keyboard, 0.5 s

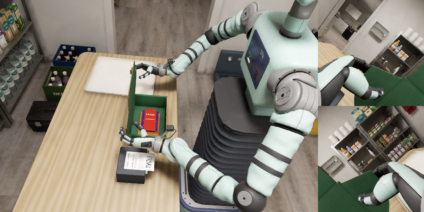R -47 736 863, -64 0 -77, -77 -1 64, 41, tips 13 13 105, 17 66 105, 3 66 105. L -58 736 553, -59 0 81, 81 0 59, 41, tips 13 -12 104, 18 -66 106, 4 -67 105. Base. Camera 919, 6 74 67, 100 -8 0

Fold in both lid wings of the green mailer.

R> x13 thumb 0 9 0 index 0 -7 0 middle 0 -8 0 L> r1 x14 thumb 0 -7 0 index 0 9 0 middle 0 8 0
